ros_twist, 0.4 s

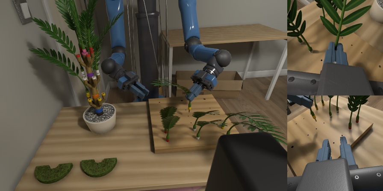R 609 -115 843, 62 68 -40, 74 -67 0, 22. L 679 72 847, 41 -73 -54, -87 -49 -1, 4. Base. Camera 1266 -165 1264, -84 6 -55, 11 99 -6

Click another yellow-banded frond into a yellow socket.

right_twist: {linear: {x: 0.045, y: 0.134, z: -0.040}, angular: {x: 0.01, y: -0.01, z: 0.70}}
right_gripper: {position: 0.022}
left_twist: {linear: {x: -0.037, y: -0.088, z: 0.004}, angular: {x: -0.01, y: 0.00, z: -0.73}}
left_gripper: {position: 0.000}
cmd_vel: {linear: {x: 0.000, y: 0.000}, angular: {z: 0.000}}
